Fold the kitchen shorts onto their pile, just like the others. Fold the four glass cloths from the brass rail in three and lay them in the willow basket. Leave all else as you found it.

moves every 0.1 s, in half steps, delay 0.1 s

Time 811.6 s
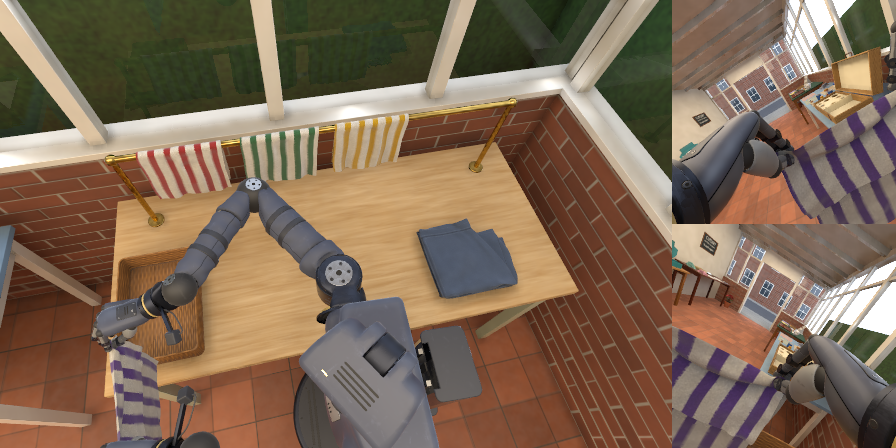C560 R371726297452582469420445477000t515537624i522548625m505548625r489543620l472549610e448712392 L388726246444582506582555517000t515463625i521449626m505451625r487453622l473451609e454735176

B528500500
B518500500
B508500500
B502500492
B499500475
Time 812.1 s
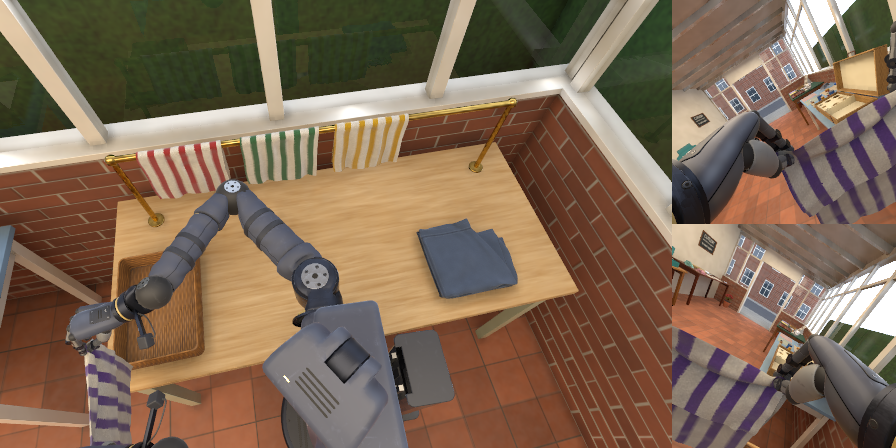C560 R366725299452582470419445479000t515537624i522548625m505548625r489543620l472549610e440712391 L382725247444582507582555515000t515463625i521449626m505451625r487453622l473451609e444735175

R504498503 L502498504 B499500456
R501500508 B500500443
Re502494504 B500500438
B500500439
B500500447
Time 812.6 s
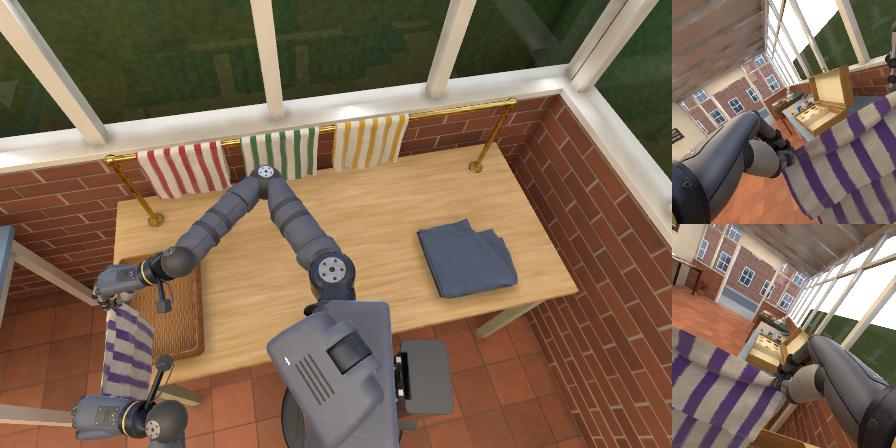C560 R373726329447582480417445495000t515537624i522548625m505548625r489543620l472549610e465712405 L379726275446582517583555499000t515463625i521449626m505451625r487453622l473451609e426734193

B500500462
B500500481
R498500496
R495500495 L497500494
hold
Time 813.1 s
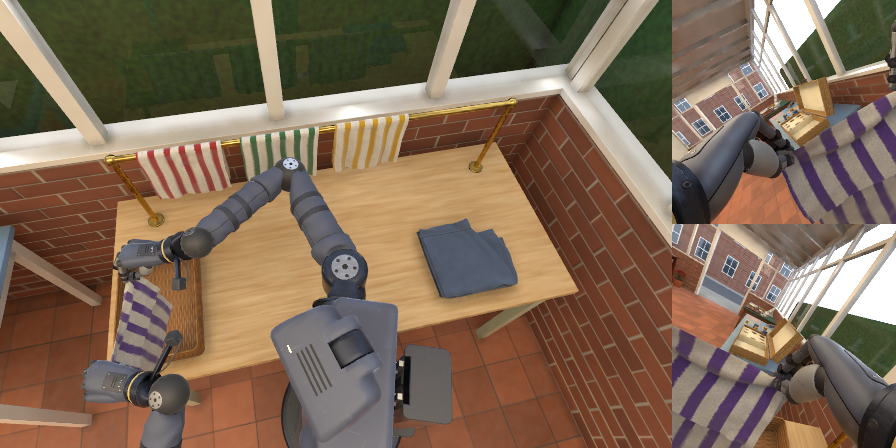C560 R377725338445582483417445500000t515537624i522548625m505548625r489543620l472549610e475712409 L379725285447582521583555494000t515463625i521449626m505451625r487453622l473451609e420734200

hold
hold
L502500502
hold
hold
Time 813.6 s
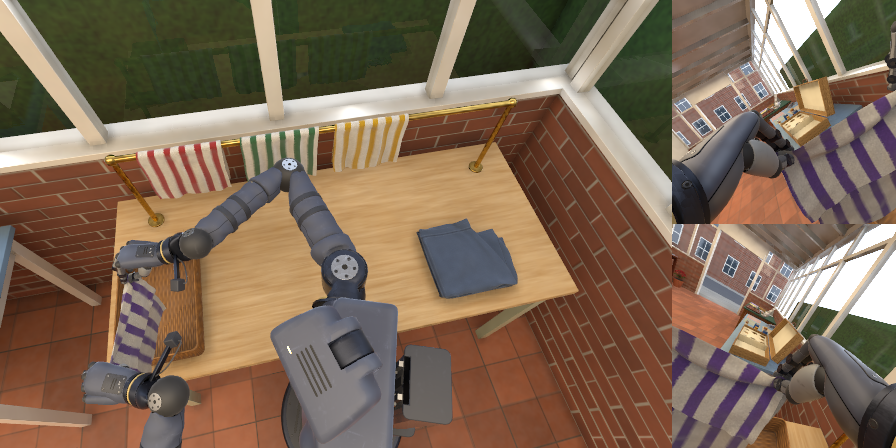C560 R377725339445582483417445500000t515537624i522548625m505548625r489543620l472549610e474712409 L379725285447582521583555494000t515463625i521449626m505451625r487453622l473451609e420735200

hold
hold
hold
hold
hold
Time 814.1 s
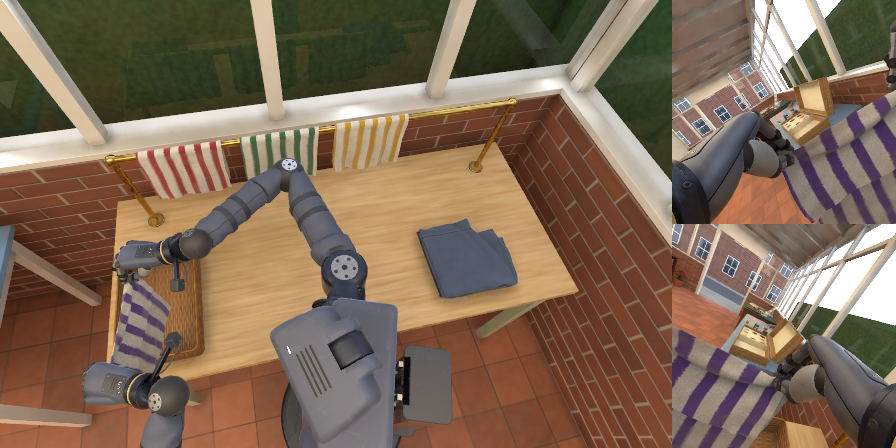C560 R377725339445582483417445500000t515537624i522548625m505548625r489543620l472549610e474712409 L379725285447582521583555494000t515463625i521449626m505451625r487453622l473451609e420735200

hold
hold
hold
hold
hold
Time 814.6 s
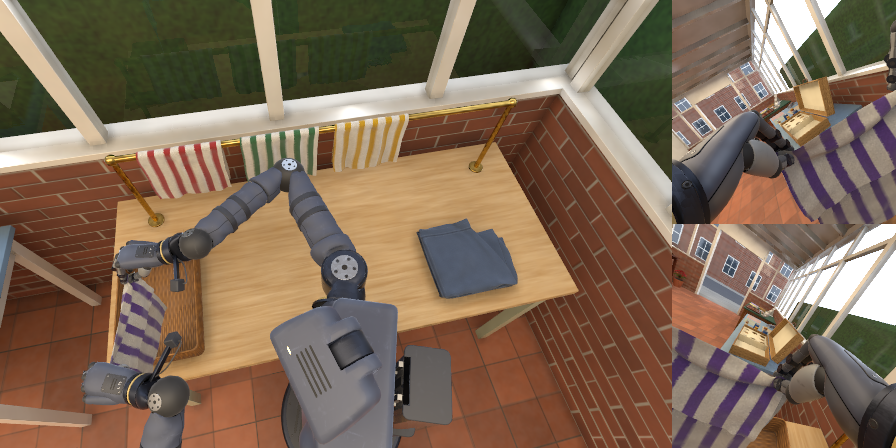C560 R377725339445582483417445500000t515537624i522548625m505548625r489543620l472549610e474712409 L379725285447582521583555494000t515463625i521449626m505451625r487453622l473451609e420735200

hold
hold
hold
hold
hold
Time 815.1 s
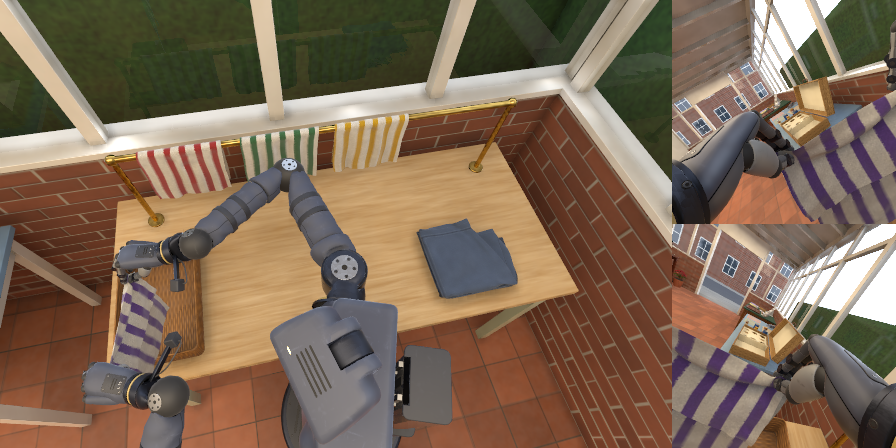C560 R377725339445582483417445500000t515537624i522548625m505548625r489543620l472549610e474712409 L379725285447582521583555494000t515463625i521449626m505451625r487453622l473451609e420735200

hold
hold
hold
hold
hold
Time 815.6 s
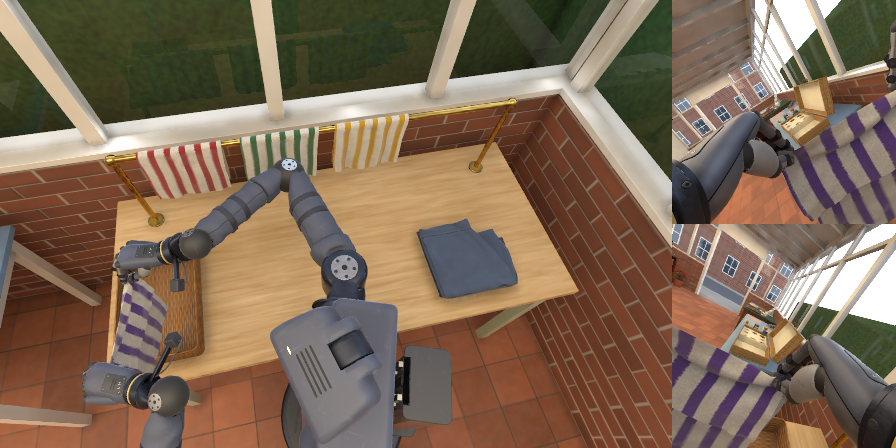C560 R377725339445582483417445500000t515537624i522548625m505548625r489543620l472549610e474712409 L379725285447582521583555494000t515463625i521449626m505451625r487453622l473451609e420735200

hold
hold
hold
hold
R501500508 L503500508
R502500516500498500500 L506500517
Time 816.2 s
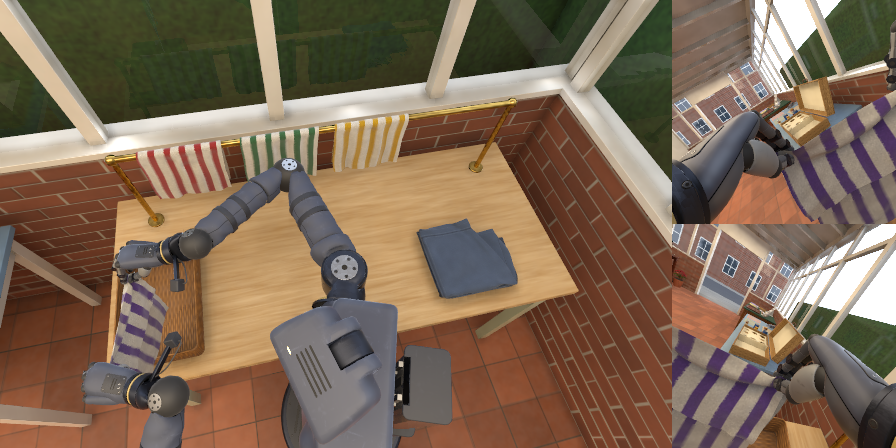C560 R377725339445582484417445500000t515537624i522548625m505548625r489543620l472549610e475712409 L379726285447582521583555494000t515463625i521449626m505451625r487453622l473451609e420735200

R503502528 L510502529
R503502540500498500500 L511502537
R504502546500496502500 L513502545
R504504550500496502500 L516502550500498502500
R504504554500496500500 L517502554
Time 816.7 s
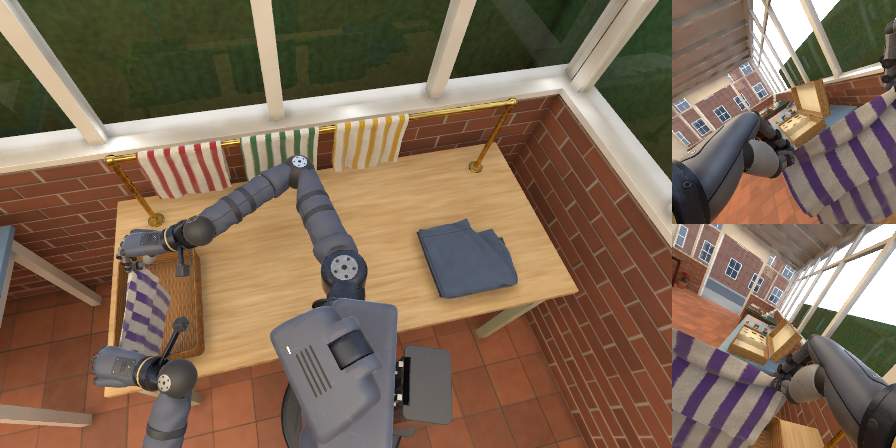C560 R377726349445582482417444498000t515537624i522548625m505548625r489543620l472549610e483712413 L382726295447582521583556494000t515463625i521449626m505451625r487453622l473451609e418735211

R504504554500496500500 L517504554e493494555
R504502554500494502500 L514504553e494490551
R504502552 L514502553e496492553
R504502552498496500500 L516502552e499496555
R504504552500496500500 L516504552500500502500e501496554
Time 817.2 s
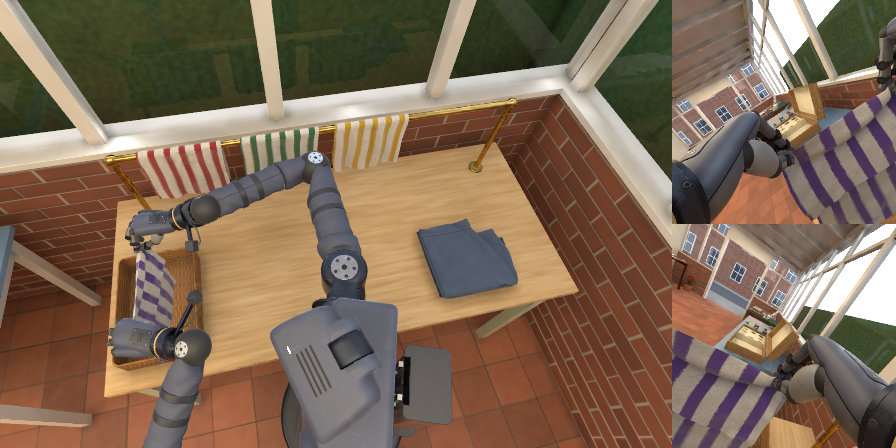C560 R379727363446581479418444494000t515537624i522548625m505548625r489543620l472549610e493711416 L387727310446582520583556494000t515463625i521449626m505451625r487453622l473451609e416733226

R504504554500496500500 L516504552e502496552
R504502552500496500500 L516502552e504494552
R504502546500496500500 L514502547
R503502540500496502500 L513502539
R504502530 L510502529e504490530
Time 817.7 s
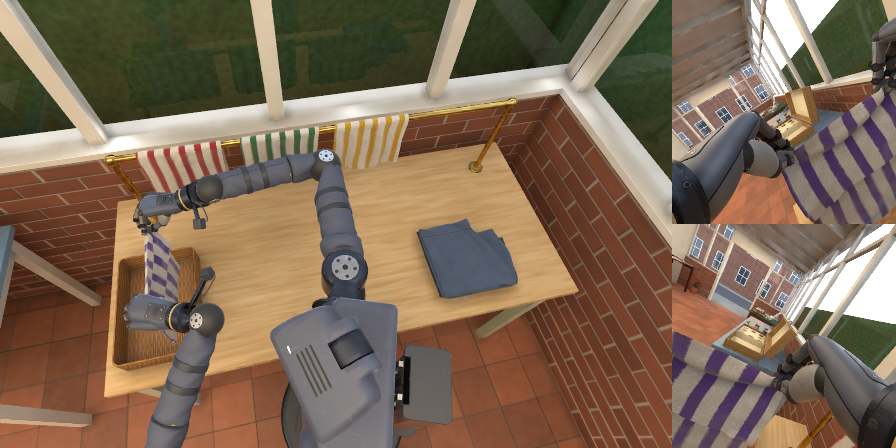C560 R380728377446581477418443491000t515537624i522548625m505548625r489543620l472549610e500711417 L391728324445581520582557495000t515463625i521449626m505451625r487453622l473451609e418732239

R503502522500498500500 L507502521500498500500e500484520
R501500510 L503500510e499488510
Le498494500
hold
hold
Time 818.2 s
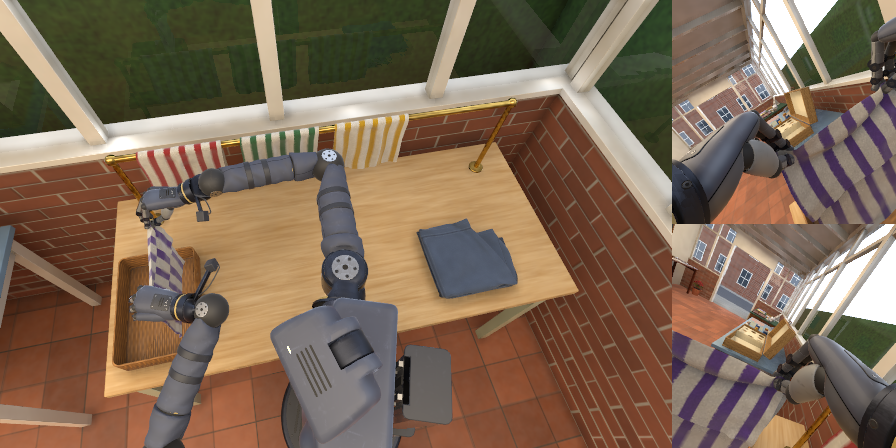C560 R380728379446581477418443491000t515537624i522548625m505548625r489543620l472549610e501711417 L391728326445581520582557495000t515463625i521449626m505451625r487453622l473451609e418730241

R500498500
hold
hold
R500500500
hold
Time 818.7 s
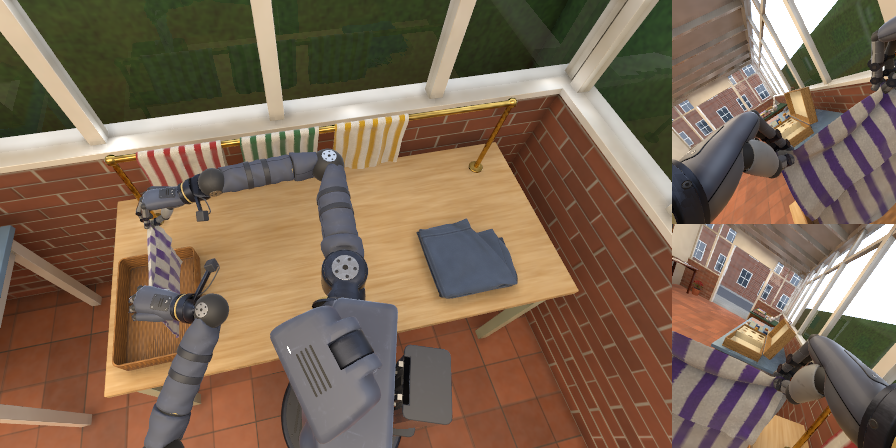C560 R380728379446581477418443491000t515537624i522548625m505548625r489543620l472549610e501711417 L391728326445581520582557495000t515463625i521449626m505451625r487453622l473451609e418730241

hold
hold
hold
hold
hold
hold
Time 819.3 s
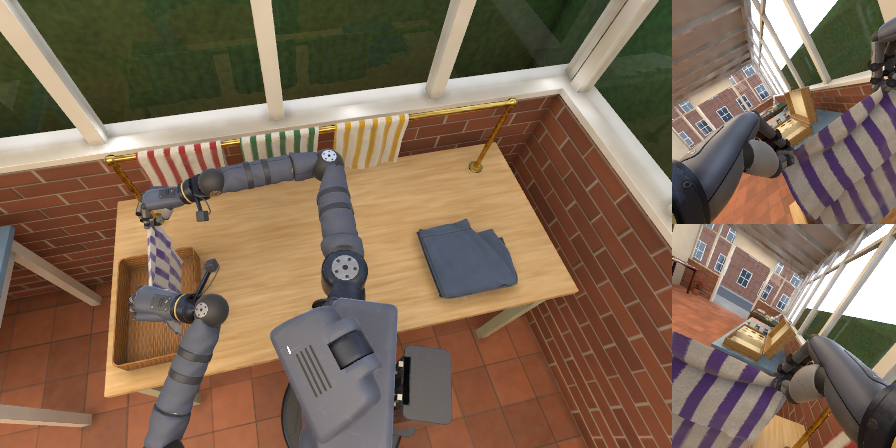C560 R380728379446581477418443491000t515537624i522548625m505548625r489543620l472549610e501711417 L391728326445581520582557495000t515463625i521449626m505451625r487453622l473451609e418730241

hold
hold
hold
hold
hold
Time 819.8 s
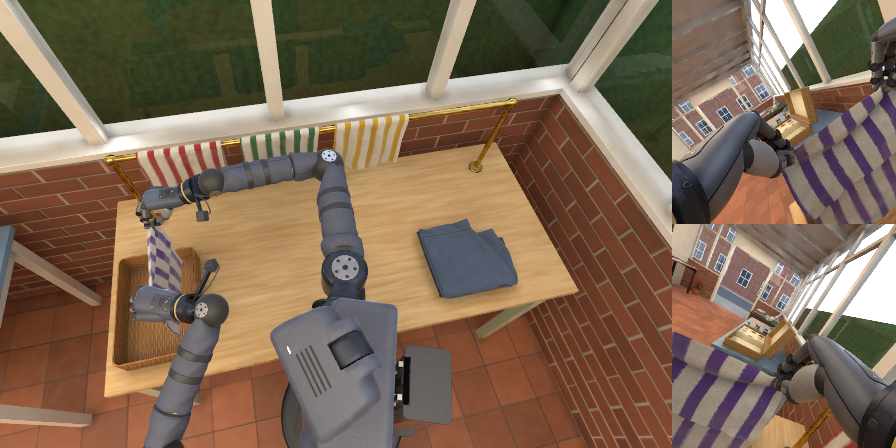C560 R380728379446581477418443491000t515537624i522548625m505548625r489543620l472549610e501711417 L391728326445581520582557495000t515463625i521449626m505451625r487453622l473451609e418730241

R498506500 L500508500
R496514500 L498516500
R494526501502500498500 L494528499500500498500
R492532499502500496500 L490536499
R488538499 L488544499500498496500
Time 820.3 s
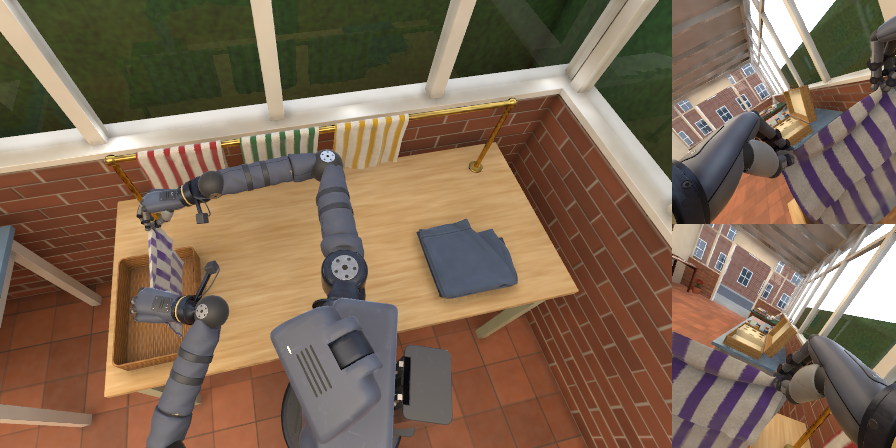C560 R379733379448582477417445490000t515537624i522548625m505548625r489543620l472549610e500712417 L390734326446582520583556495000t515463625i521449626m505451625r487453622l473451609e418733240

R486542500500500498500 L486550498
R484542498502500496500 L482548498500498496500
R481540496 L481546496500498496500e503516488
R479542494502498496500e475498497 L479544494500496496500
R477542495502498496500e471500493 L479544494500496496500
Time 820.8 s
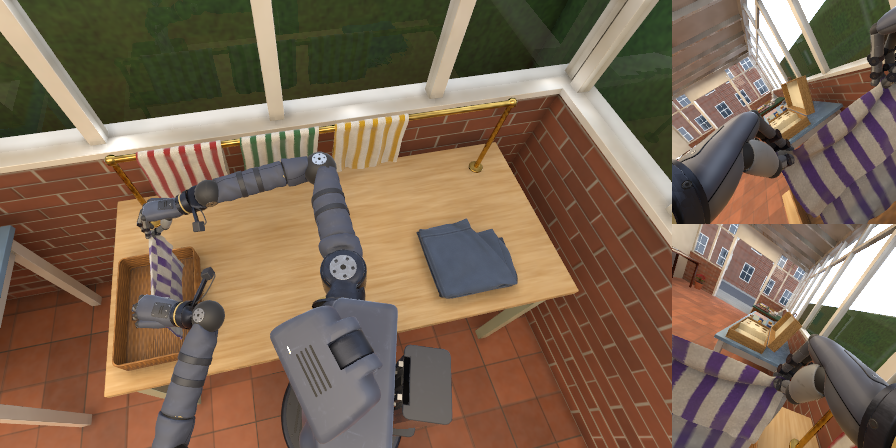C560 R374745378451584477416447489000t515537624i522548625m505548625r489543620l472549610e494713416 L385746326448584518585553497000t515463625i521449626m505451625r487453622l473451609e419739238

R475538495502500498500 L477544495500496496500
R475540495502500498500 L475542493500496496500
R473538495502500496500 L473542493500496496500
R471540493503500496500 L471540493500498496500
R469540492 L469540492498496496500
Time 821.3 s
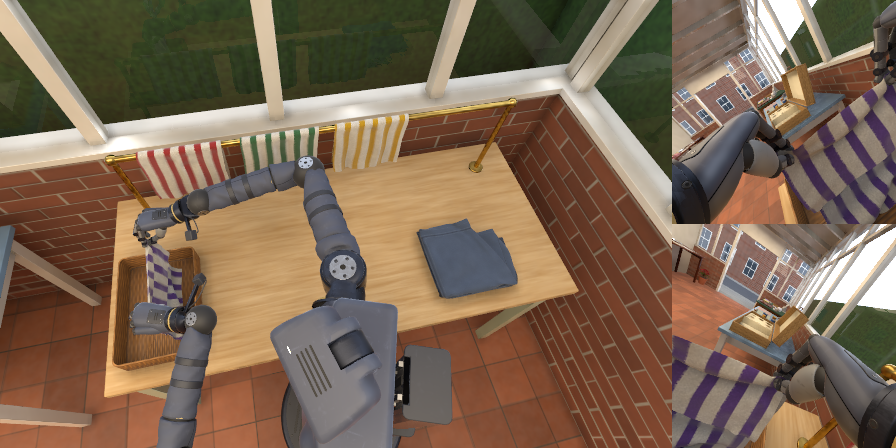C560 R366757377454586479414451488000t515537624i522548625m505548625r489543620l472549610e486716413 L377759324451586515587549500000t515463625i521449626m505451625r487453622l473451609e421743236

R467538492502500498500 L469540492498496496500
R467538494502500496500 L467540494500496496500e502504496
R465536494502500496500 L465538492
R463536492502500498500 L463536490500496498500
R461536491504500498500 L461538491500496496500
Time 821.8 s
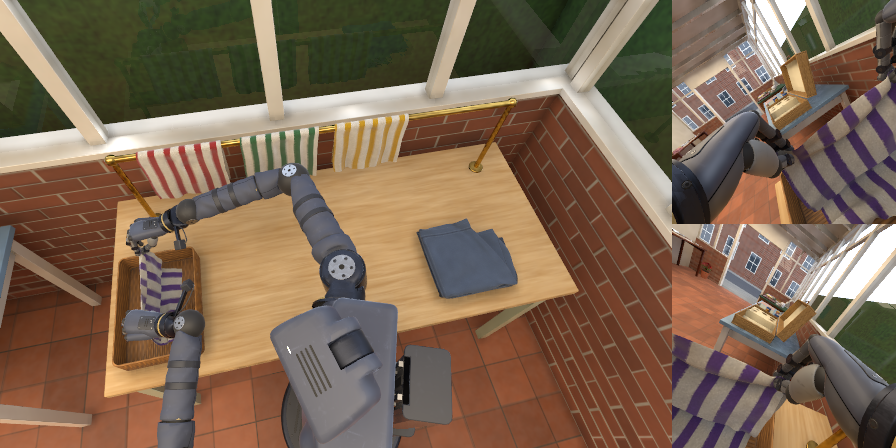C560 R358766375456587479413453487000t515537624i522548625m505548625r489543620l472549610e475719409 L369769322453588513588547502000t515463625i521449626m505451625r487453622l473451609e422746236

R459536491503500496500 L459536491500496496500
R457536491502500496500 L459534491500496496500
R455536491502500498500 L457532491500496496500
R453534492502500498500 L454532489500496496500
R451532492502500498500 L452532490500496496500
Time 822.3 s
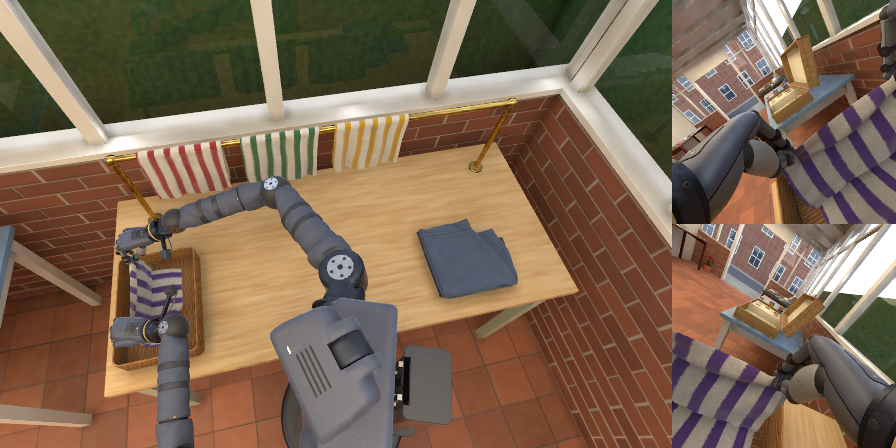C560 R345776372460589481411457486000t515537624i522548625m505548625r489543620l472549610e463726400 L356779319457590510590543505000t515463625i521449626m505451625r487453622l473451609e423747237

R450532490502500496500 L452530490e497492512
R452530490 L454526489498498498500
R459524491504500498500 L458520489498496498500e496484515
R469518494 L469514492e495484513
R477510497 L479508494500498498500e495484509
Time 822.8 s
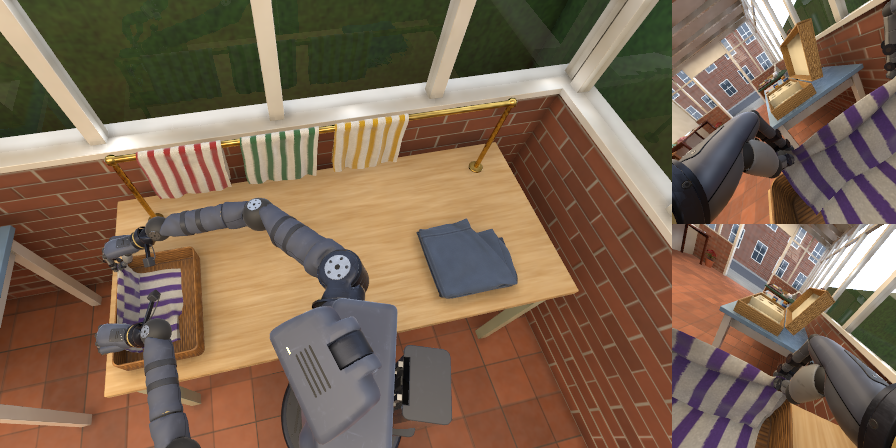C560 R335783370462591482410459485000t515537624i522548625m505548625r489543620l472549610e452734388 L346785317458591508591541507000t515463625i521449626m505451625r487453622l473451609e422744241

R490506499 L490504497
hold
hold
hold
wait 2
R504498502500500498500 L506498501
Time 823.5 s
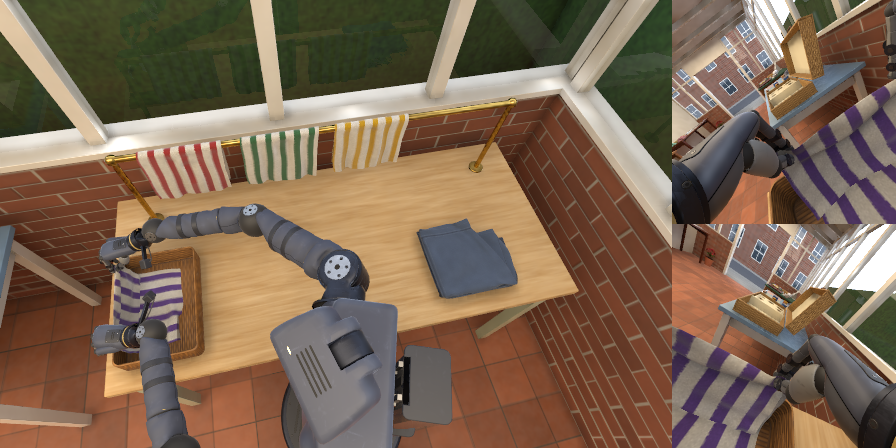C560 R333784370462591482410459485000t515537624i522548625m505548625r489543620l472549610e451735386 L344786317459591508591540508000t515463625i521449626m505451625r487453622l473451609e422743242

R510496503 L512496503500500498500e496490497
R519494504502500496500 L519494504502500496500
R525494505503500494500 L523492503501498494500
R529492507501498492500 L529494507501498492500
R533496508501498490500 L533496506499500490500
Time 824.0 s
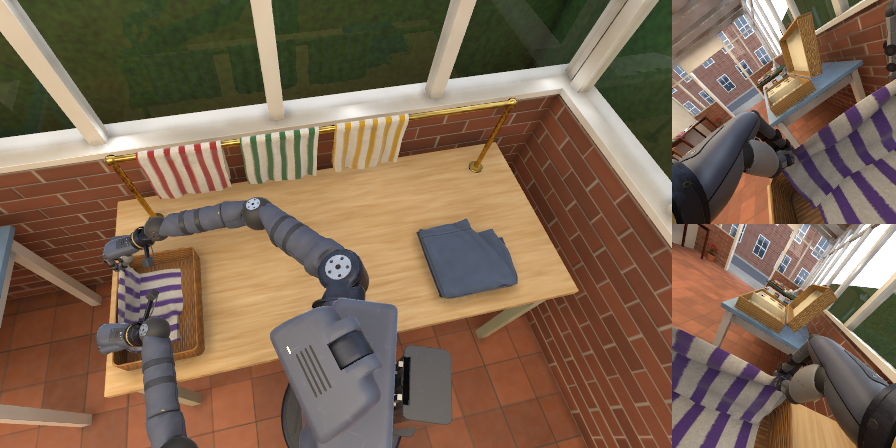C560 R338783371466593483408464484000t515537624i522548625m505548625r489543620l472549610e454731391 L350785318463593508593536509000t515463625i521449626m505451625r487453622l473451609e421742241

R535500508503498490500e519472526 L535500508499500490500
R533502506503498490500 L533502508501498490500e496490502
R531504506501500490500 L531504506501498490500
R527506507501500492500 L525504505501500490500
R519504504501498494500 L521506504
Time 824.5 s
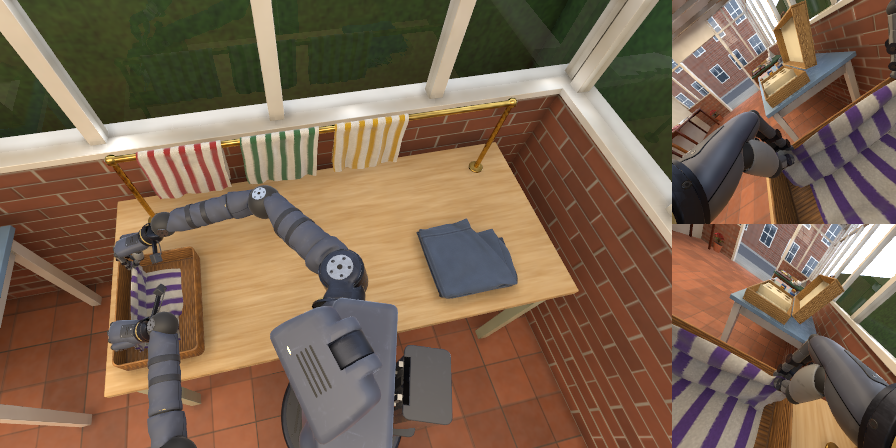C560 R348784373475596484405472483000t515537624i522549625m505548625r489543620l472549610e458726397 L359786320472596508596527509000t515463625i521449626m505451625r487453622l473451609e421741241

R512504503502498496500 L514504502500500496500
R506502501
hold
hold
R502500500
hold
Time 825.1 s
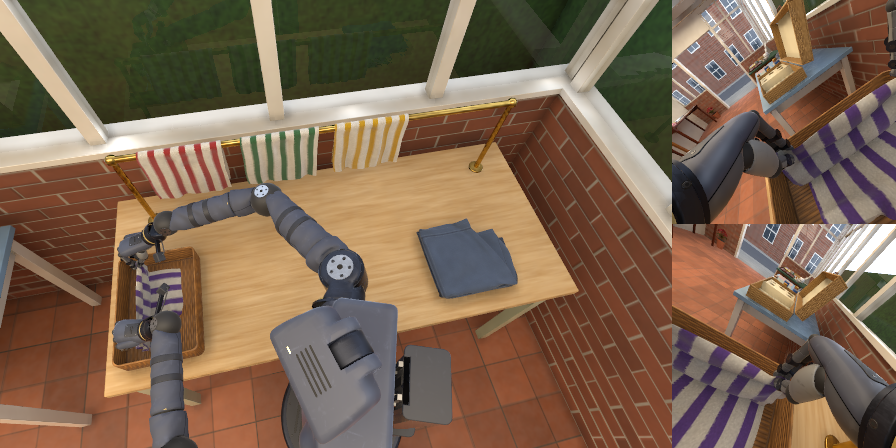C560 R349784373476596485405474482000t515537624i522549625m505548625r489543620l472549610e459725398 L360786320473596508596526509000t515463625i521449626m505451625r487453622l473451609e421742241

hold
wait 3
R504504500502500498500 L504504500500498498500e498494500
R508510501 L508510501e498492500
R512516503502500498500 L514516502500498496500e497488504
R517524504502500496500 L519522504
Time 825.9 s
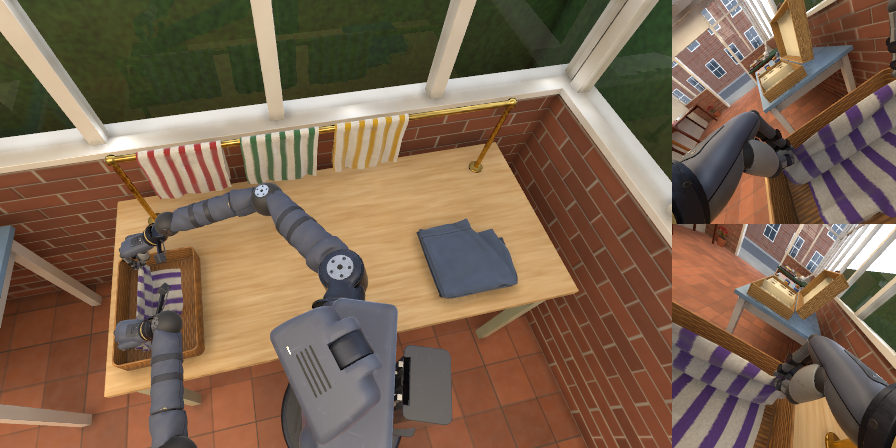C560 R351787374478596486405475482000t515537624i522549625m505548625r489543620l472549610e460725398 L362789321475597507596524511000t515463625i521449626m505451625r487453622l473451609e421740241

R521530506503500496500 L521526506498498496500
R523534505503500496500 L523532505497496494500
R525534505503500496500 L525534505497496492500
R525534505505498495500 L525532505497496494500
R523534505505498495500 L523532505497496494500
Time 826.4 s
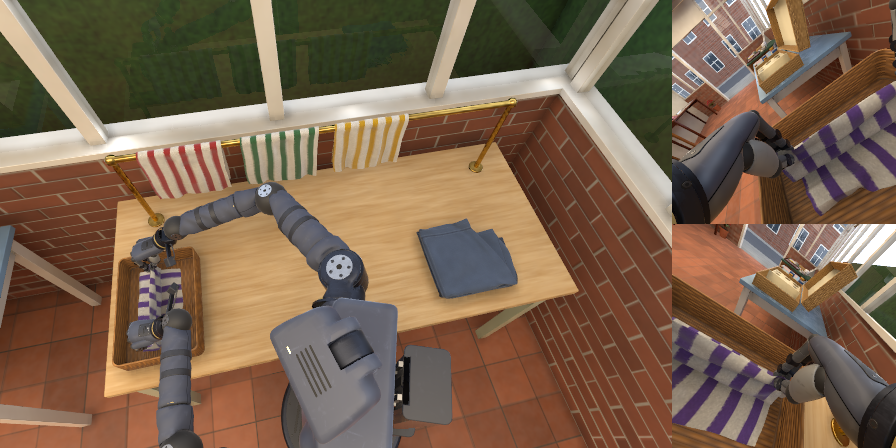C560 R357795375482598489404480481000t515537624i522549625m505548626r489543620l472549610e462727400 L368796322479598505597520513000t515463625i521449626m505451625r487453622l473451609e423744245

R523534503503500496500 L523534503497496494500
R523534503502500496500 L523534503499498494500
R523536503503500494500 L523536503499498494500
R521538504503500494500 L521534504499496494500
R519536504503500496500e502504500 L521534504500496496500
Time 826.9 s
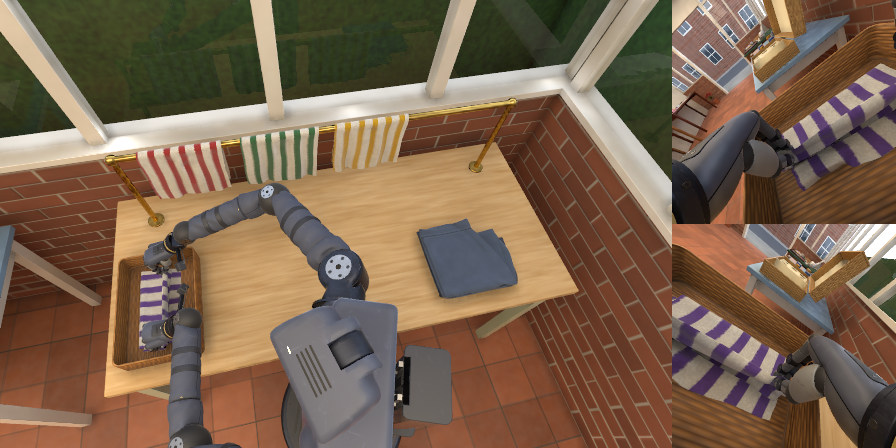C560 R363806376487599492403485480000t515537624i522549625m505548626r489543620l472549610e464730400 L375807323485599503598514516000t515463625i521449626m505451625r487453622l473451609e426749248

R519532506502500496500e500504500 L519530504500498496500
R517526504 L515526504500498496500
R512522503502500498500 L512518503
R508516501 L508512501500498498500
L504508500
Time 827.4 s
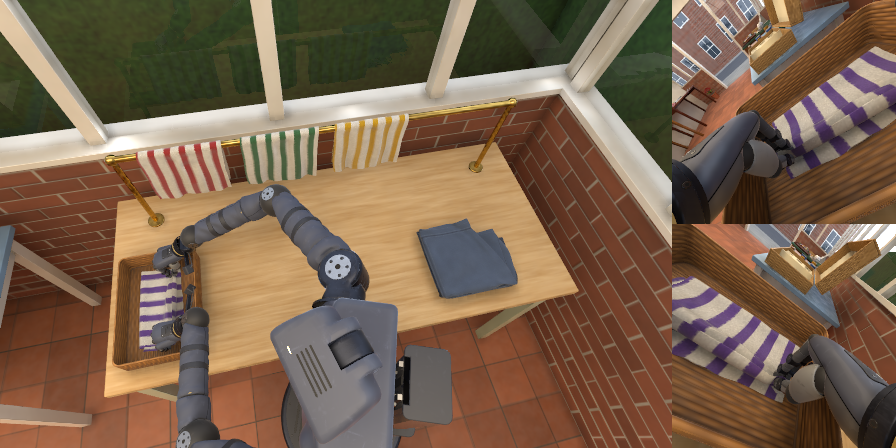C560 R367812377489599493403487480000t515537624i522549625m505548626r489543620l472549610e465731400 L378812324487599503598512517000t515463625i521449626m505451625r487453622l473451609e429752250

L502506498
R500502500
hold
hold
R504498502 L504502500
R510494503 L510498501
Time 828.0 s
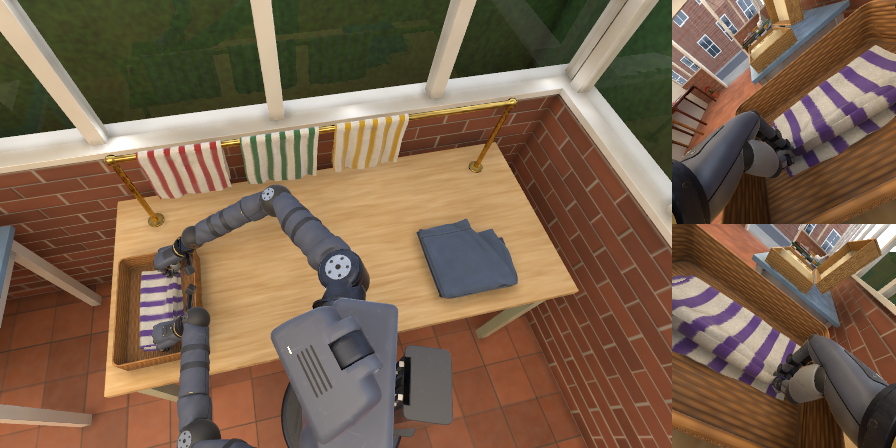C560 R367812377489599493403487480000t515537624i522549625m505548626r489543620l472549610e465731401 L378812324487599503598512518000t515463625i521449626m505451625r487453622l473451609e429752250

R513492505 L514496500
R513492505 L514494502
L508494501
R504498502
hold
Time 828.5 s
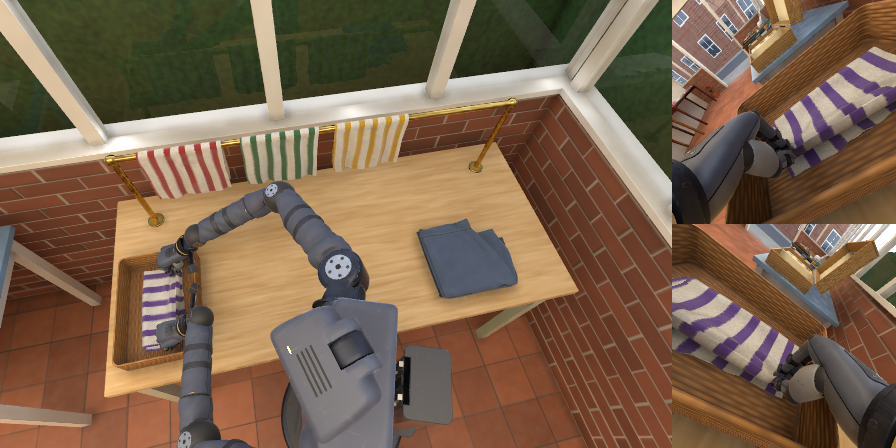C560 R370810378489599493403487480000t515537624i522549625m505548626r489543620l472549610e467729403 L381810325487599503598512518000t515463625i521449626m505451625r487453622l473451609e429752250

R500500500
hold
Rt504533484i497480490 Lt505464482m500509495
R504500502t503524490i498489495m499497497r499506501l499505500 L504500500t503474488i498513494m500502497r500495501l498495501
R508500501t501504497i499506499m499510499r499513502l499512501 L508500501t501495497i500495500m500490500r500490500l498486501
R510500503t500490500i499515501m499516500r498523502l499518500 L510500501t500510500i500487500m501484500r500481500l500480500
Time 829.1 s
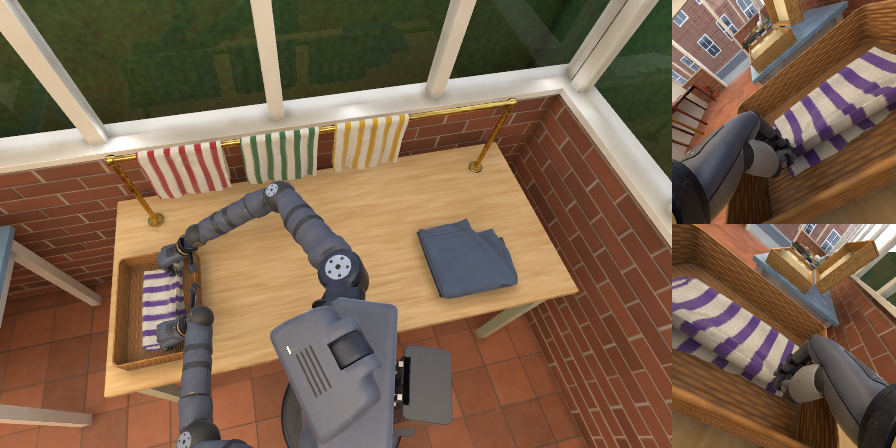C560 R370811378489599493403488480000t515538623i522551626m504552625r488548620l472554610e468729403 L382811325487599503598512518000t515461624i521446626m504448625r487449622l471446610e429752250

R508498503t500486501i499518500m500513500r500519502l500515500 L510500501t500514501i500484500m501487500
R510498501t500485502i500516500m500513500r500511500l501507499 L510498501t500515501i500486499m500488500r500489500l501492499
R510498501t500494501i500507500m500506500r501505500l501505499 L512498503t500507500i500494499m500494500r500495500l501497499
R512498501i500501500 L512498503t500501500m500497500
R512496501t500501500 L512496503i500501500l500499500
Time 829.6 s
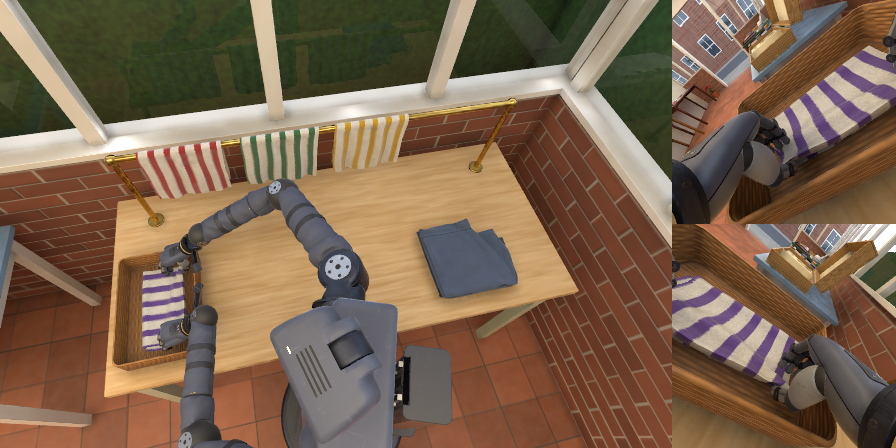C560 R373810379489599493403487480029t515525624i521569626m504568625r488568622l472570609e470729405 L385810325487599503598512518029t515475624i521431625m504431625r487432622l473430609e429753249

R512494503 L510494503m500501500
R510494503 L510494503
R510490503 L510490503
R510486501 L510486503
R508480499 L508480501
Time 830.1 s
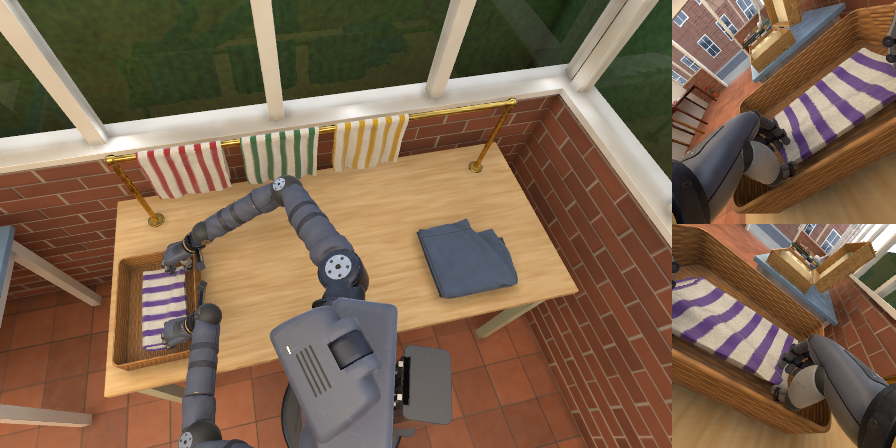C560 R376808379489599493403488480027t515526624i521568626m504568625r488568622l472571609e473727407 L387808326487599503598512518027t515474625i521432625m504432625r487432622l472430609e429753249

R504474500 L506474501
R502474500498498498500 L502474500
R500476500 L500478498502502500500
R498470500498500500500 L496472498502504502500
R496462498498500500500 L494462497502506502500
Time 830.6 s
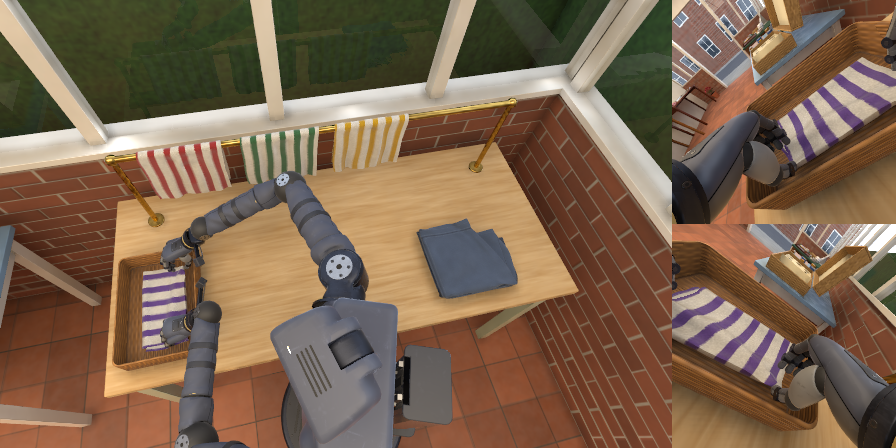C560 R376800379489599491403488480027t515526624i521568626m504568625r488568622l472571609e475724408 L388800326487599504598513516027t515474625i521432625m504432625r487432622l472430609e428751248

R492454497496500500500e500478504 L492452497504508500500e482478482
R488450497 L489450495504508500500e478470483
R481448496498500500500 L481448494502508502500e476460483
R475450493496500500500 L475450495502508502500e476456481
R473456493496500500500 L473456493502508502500e479462480
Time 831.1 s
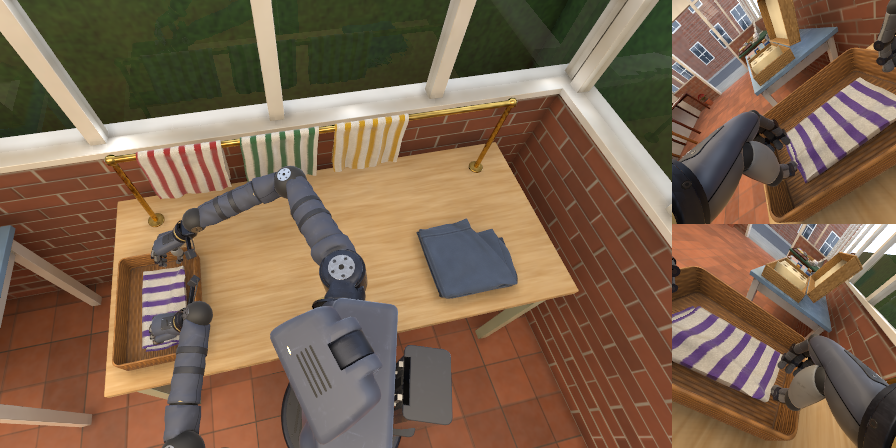C560 R372788378489599489403487480027t515526624i521568626m504568625r488568622l472571609e474719408 L384788325486599508599513510027t515474625i521432625m504432625r487432622l472430609e422742243

R473464495 L475464493502508502500e486474482
R477470497498500500500 L479472494502506502500
R483480496 L484480498502504502500
L492490499
hold
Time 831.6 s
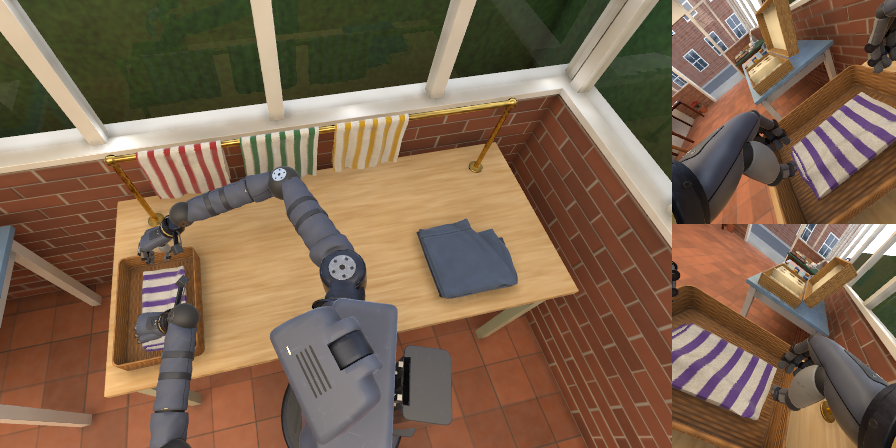C560 R367782377489599487403486480027t515526624i521568626m504568625r488568622l472571609e471718407 L379781324485598510599514505027t515474625i521432625m504432625r487432622l472430609e420738240

R500500500 L500500498
hold
Rt500496500i500504500m500504500r500504500l500504500 Lt500504500i500496500m500496500r500496500l500496500
R500498498496502500500t500488500i500511500m500511500r500511500l500511500 L500500498504498500500t500512500i500489500m500488500r500489500l500490500
R502498496492506501500t500489500r500511500 L499500494508498501500r500489500
R503498494486510502500 L499498488514496502500i500493500l500493500
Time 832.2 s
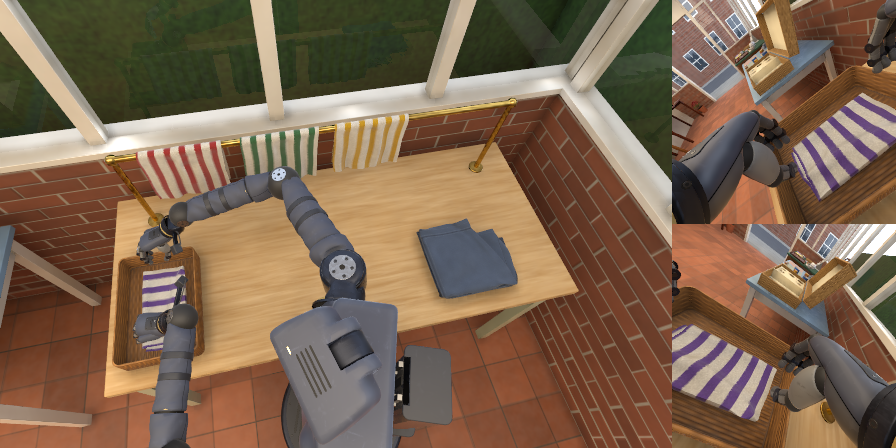C560 R367781377488598485403486482041t515519625i521575626m504575625r488575622l472578609e471718407 L378781324485598512599514506041t515481625i521425625m504425625r487425622l472423609e419739238

R503498490480512502500 L498496484519494504500
R503496488476514503500 L498496480523490503500
R502496486474514503500 L498496480525490505500
R502496486472516503500 L498498480525490505500
R505496487472516503500 L496498480527490505500e505518459
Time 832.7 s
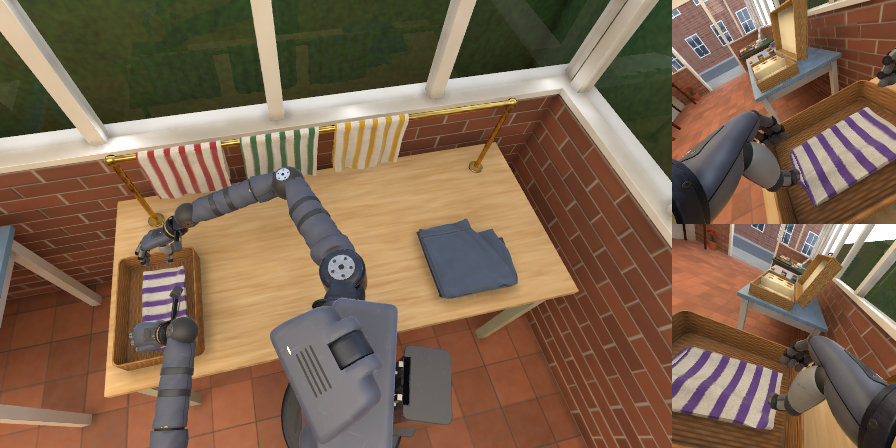C560 R367780373482592466402481499050t515514624i521579626m504579625r488580622l472581609e475721408 L378780320480593531597516517050t515486625i521421625m504420625r487420622l472419609e420744228

R504498485472516503500 L495498478527490505500
R502498486474516505500 L497498478527490507500
R504498485474516503500 L498498480527490505500
R504498485472516503500 L498498480527490505500
R504498485472516503500 L498498480525490505500
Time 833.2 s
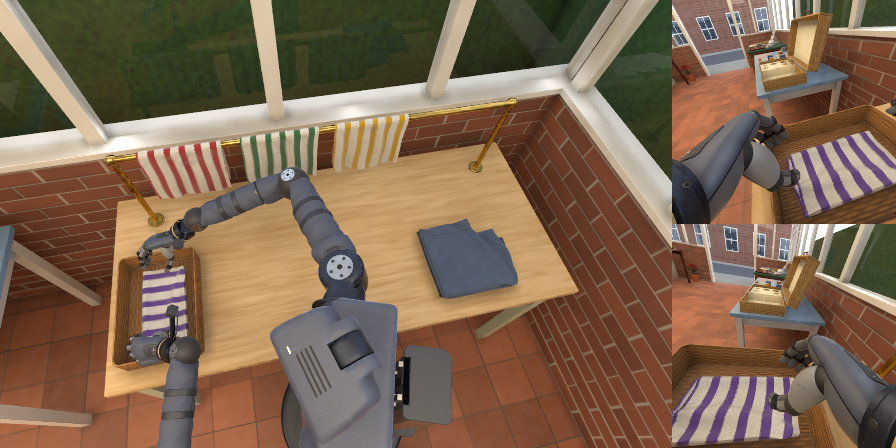C560 R368779369474582449403480517050t515514624i521579626m504579625r488580622l472581609e478723410 L376779315472583549595514529050t515486625i521421625m504420625r487420622l472419609e423750218

R504498485472516503500 L498498480525490505500
R504498485474516503500 L498498482525492505500e515520470
R504498483476514503500e508514501 L498500480525492505500e515518470
R504498481474514503500e520548500 L498500480525490505500
R504500483472516503500e530574494 L496498480527490505500
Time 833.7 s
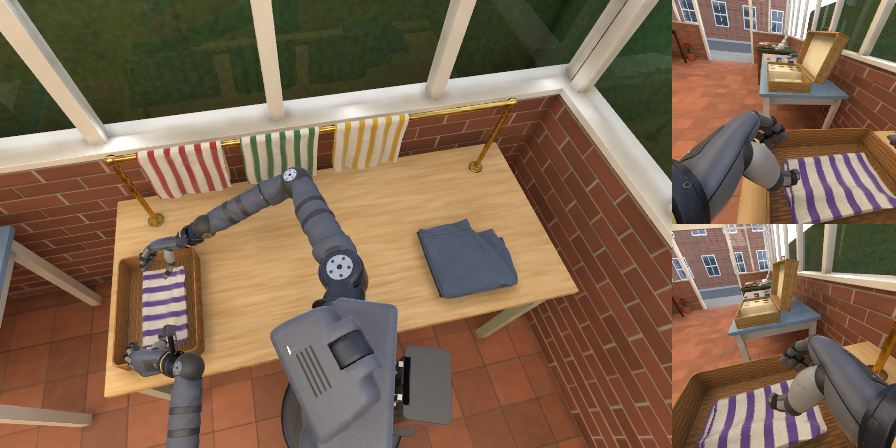C560 R369778363463565434408484536050t515514624i521579626m504579625r488580622l472581609e481727410 L375778310463567565591510541050t515486625i521421625m504420625r487420622l472419609e428756210

R502500486472516503500 L498498482527490507500
R504500485472516503500 L498500482527490507500
R504498483472516503500 L498500482527490505500
R502498484472518503500 L496498480527490505500
R502498484472518505500 L498498482527490505500
